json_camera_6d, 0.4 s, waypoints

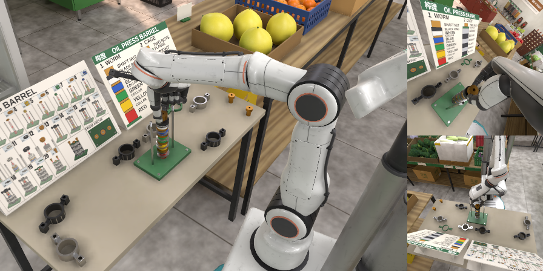R -133 -71 1185, -7 74 67, 26 -64 73, 14, tips 22 42 176, 22 90 178, 10 64 89, -14 61 80, -31 59 72. Base. Camera 959, 6 -74 -67
{"arm": {"position": [-0.133, -0.071, 1.185], "rotation": [-0.963, -0.225, 0.147, 0.260, -0.638, 0.725], "gripper": 0.014, "thumb": [0.022, 0.042, 0.176], "index": [0.022, 0.090, 0.178], "middle": [0.010, 0.064, 0.089], "ring": [-0.014, 0.061, 0.080], "little": [-0.031, 0.059, 0.072]}, "base": [0.000, 0.000, 0.000]}

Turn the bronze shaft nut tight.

{"arm": {"position": [-0.132, -0.071, 1.185], "rotation": [-0.651, -0.536, 0.537, 0.757, -0.408, 0.510], "gripper": 0.000, "thumb": [0.025, 0.070, 0.167], "index": [0.026, 0.065, 0.169], "middle": [0.009, 0.064, 0.089], "ring": [-0.014, 0.061, 0.080], "little": [-0.030, 0.059, 0.073]}, "base": [0.000, 0.000, 0.000]}
